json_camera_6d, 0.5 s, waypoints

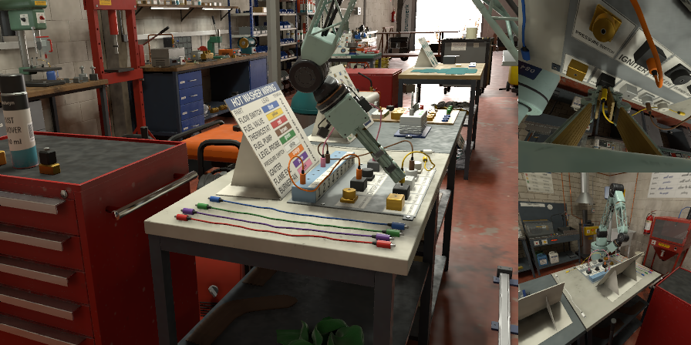R 348 -2 1327, 66 73 18, 5 -27 96, 13. Base. Camera 1315, -3 -96 -28
{"arm": {"position": [0.348, -0.002, 1.327], "rotation": [-0.747, 0.629, 0.215, 0.045, -0.274, 0.961], "gripper": 0.013}, "base": [0.000, 0.000, 0.000]}

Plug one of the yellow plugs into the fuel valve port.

{"arm": {"position": [0.349, 0.014, 1.331], "rotation": [-0.750, 0.626, 0.214, 0.044, -0.275, 0.960], "gripper": 0.000}, "base": [0.000, -0.001, 0.001]}
